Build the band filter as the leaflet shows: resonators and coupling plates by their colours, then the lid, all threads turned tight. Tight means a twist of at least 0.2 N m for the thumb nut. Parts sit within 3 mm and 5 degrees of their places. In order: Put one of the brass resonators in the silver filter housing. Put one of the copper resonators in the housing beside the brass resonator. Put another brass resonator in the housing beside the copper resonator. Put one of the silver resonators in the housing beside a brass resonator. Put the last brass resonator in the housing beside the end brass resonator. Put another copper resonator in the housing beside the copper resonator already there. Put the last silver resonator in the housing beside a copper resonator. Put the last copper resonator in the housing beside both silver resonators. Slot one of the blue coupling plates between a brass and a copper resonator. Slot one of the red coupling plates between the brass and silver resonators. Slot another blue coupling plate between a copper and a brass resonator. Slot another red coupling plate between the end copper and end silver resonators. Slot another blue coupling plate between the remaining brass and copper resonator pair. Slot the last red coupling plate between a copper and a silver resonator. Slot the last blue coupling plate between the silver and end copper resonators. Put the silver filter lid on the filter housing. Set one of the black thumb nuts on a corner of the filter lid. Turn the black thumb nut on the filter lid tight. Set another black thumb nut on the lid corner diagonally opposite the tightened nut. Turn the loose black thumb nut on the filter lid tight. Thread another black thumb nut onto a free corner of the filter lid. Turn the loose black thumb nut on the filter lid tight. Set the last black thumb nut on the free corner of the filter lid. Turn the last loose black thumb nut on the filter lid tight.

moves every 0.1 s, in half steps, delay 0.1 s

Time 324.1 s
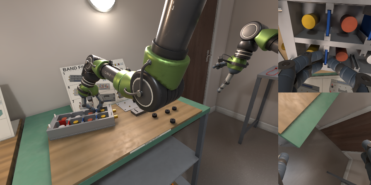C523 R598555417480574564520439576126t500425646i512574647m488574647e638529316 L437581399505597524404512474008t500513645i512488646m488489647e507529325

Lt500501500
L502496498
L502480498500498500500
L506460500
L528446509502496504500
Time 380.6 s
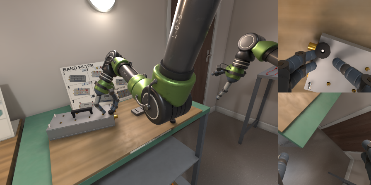C523 R598565417480574564520439577126t500425646i512574647m488574647e638539316 L455579390500600499414500448027t500523646i512478647m488479647e513540325

L565498475i500508499
L531500535
L484498578500500500500i500501500m500503499
L445500565
L434500523
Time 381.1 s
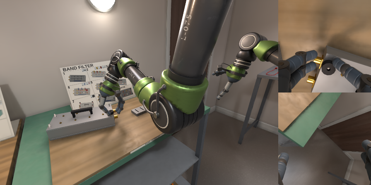C523 R598565416480574565520438576126t500425646i512574647m488574647e638539316 L462579386500600500415500448030t500526646i512479647m488478647e516541322

L471500457
L518498416
L559496429
L567498473i500509498
L533498535
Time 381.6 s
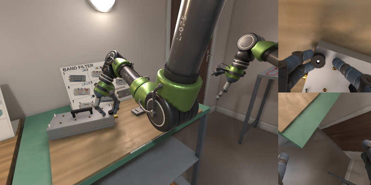C523 R598566417480574564520439577126t500425646i512574647m488574647e638539316 L458579384500600500415500448031t500523646i512475647m488474648e516542319

L484500580i500501500
L445500565
L434500521
L471500457
L518496416
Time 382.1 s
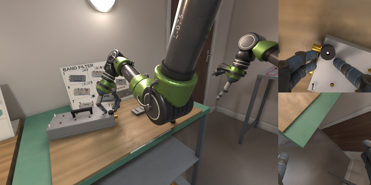C523 R598565417480574564519439577126t500425646i512574647m488574647e638539316 L456579391500600500415500448028t500523646i512478647m488479646e513540326

L557496429
L563498471i500509498
L529500533i500504499
L482500578
L447500567m500501500
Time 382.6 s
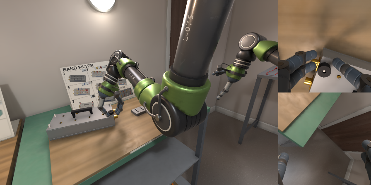C523 R598565416480574565520438576126t500425646i512574647m488574647e638539316 L462579383500600500415500448027t500523646i512479647m488478647e518542319

L442500523
L479500458
L522496418
L557496429
L561498471
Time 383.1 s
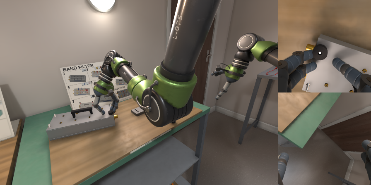C523 R598566417480574564519439577126t500425646i512574647m488574647e638539316 L456579387500600500415500448030t500523646i512472648m488479647e514541323

L527500531
L480500576
L447500565
L441498525
L479498460
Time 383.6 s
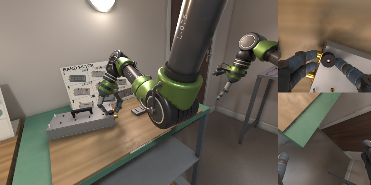C523 R598565416480574565520438576126t500425646i512574647m488574647e638539316 L460579388500600500415500448031t500526647i512479647m488478647e514540325

L522496418
L557496429
L561498469
L527500529
L484500574
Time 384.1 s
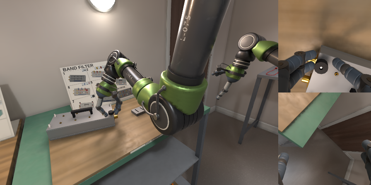C523 R598565417480574564520439576126t500425646i512574647m488574647e638539315 L461579382500600500415500448028t500523646i512478647m488477647e518542318

L469504553
L478504508
L494504476t500496499
hold
hold
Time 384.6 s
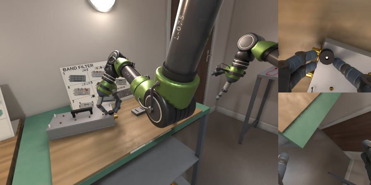C523 R598566417480574564519439577126t500425646i512574647m488574647e638539316 L458580388500600500415500448027t500523646i512479647m488479647e515541323

Lt500501500
hold
hold
L500500500
hold
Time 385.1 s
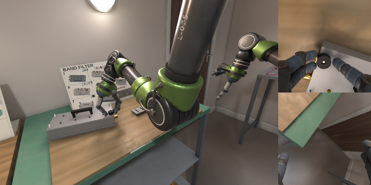C523 R598565417480574564520439576126t500425646i512574647m488574647e638539316 L459580386500600500414500448027t500523646i512479647m488479647e515541322

hold
hold
L502498496
hold
hold
